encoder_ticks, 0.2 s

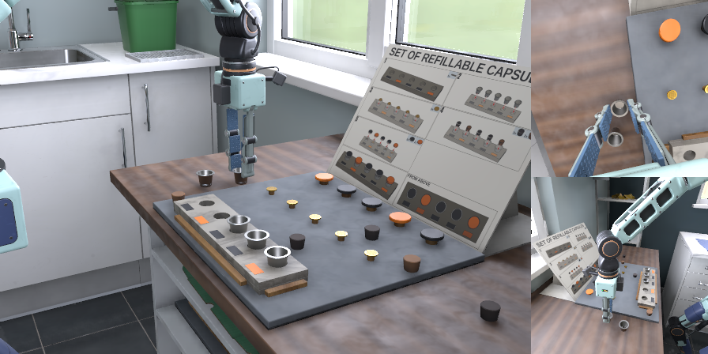R joints -14 49 5 85 -5 46 21, 574 170 43, 0 0 -100, -1 -100 0, 36. Torso joints 352. Camera -34 -797 424, 53 77 -34, 82 -57 0
1886,2603,2102,3015,1991,2577,2289,36,352

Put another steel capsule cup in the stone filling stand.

1886,2596,2102,3016,1991,2582,2289,28,352
